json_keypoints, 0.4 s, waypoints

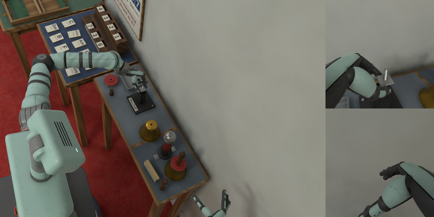R 542 -249 369, 20 93 -31, 98 -20 6, 81, tips 13 -10 103, 18 89 104, 3 90 105. L 545 359 115, 11 -72 -69, -99 -13 -2, 8, tips 13 -23 104, 14 -50 105, 5 -38 53. Base. Camera 167 -432 1416, 28 44 -85, 92 -36 12
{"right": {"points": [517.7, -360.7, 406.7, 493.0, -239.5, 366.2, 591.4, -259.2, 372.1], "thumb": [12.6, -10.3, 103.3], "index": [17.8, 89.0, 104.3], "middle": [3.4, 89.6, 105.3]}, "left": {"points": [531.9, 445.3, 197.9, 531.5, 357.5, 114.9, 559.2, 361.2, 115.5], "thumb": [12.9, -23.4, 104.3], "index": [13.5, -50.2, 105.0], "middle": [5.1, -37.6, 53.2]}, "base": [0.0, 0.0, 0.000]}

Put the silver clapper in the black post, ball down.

{"right": {"points": [517.8, -360.7, 406.5, 493.2, -239.5, 366.0, 591.7, -259.2, 372.0]}, "left": {"points": [532.4, 446.2, 196.0, 536.6, 359.0, 113.0, 556.4, 361.9, 113.4], "thumb": [14.1, -29.1, 103.0], "index": [14.4, -43.9, 103.0], "middle": [5.1, -37.7, 53.3]}}
